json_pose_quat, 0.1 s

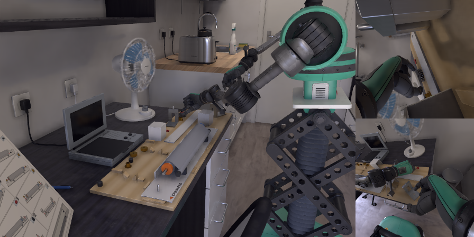R 363 -249 152, -14 69 -71, 98 1 -18, 28, tips 15 17 124, 16 77 126, 6 44 74, -10 41 66, -21 39 60. L 579 -119 35, 77 31 -57, -35 93 3, 35, tips 15 -13 124, 15 -81 125, 6 -43 74, -10 -40 66, -21 -39 59. Base. Camera 98 1270 511, 33 -89 -33, -94 -34 0
{"right": {"position": [0.363, -0.249, 0.152], "rotation": [0.322, -0.676, -0.632, -0.201], "gripper": 0.028, "thumb": [0.015, 0.017, 0.124], "index": [0.016, 0.077, 0.126], "middle": [0.006, 0.044, 0.074], "ring": [-0.010, 0.041, 0.066], "little": [-0.021, 0.039, 0.060]}, "left": {"position": [0.579, -0.119, 0.035], "rotation": [0.456, -0.153, 0.871, 0.096], "gripper": 0.035, "thumb": [0.015, -0.013, 0.124], "index": [0.015, -0.081, 0.125], "middle": [0.006, -0.043, 0.074], "ring": [-0.010, -0.040, 0.066], "little": [-0.021, -0.039, 0.059]}, "base": [0.000, 0.000, 0.000]}

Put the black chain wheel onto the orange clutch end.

{"left": {"position": [0.579, -0.121, 0.037], "rotation": [0.460, -0.155, 0.869, 0.092], "thumb": [0.015, -0.012, 0.124], "middle": [0.007, -0.043, 0.074]}}
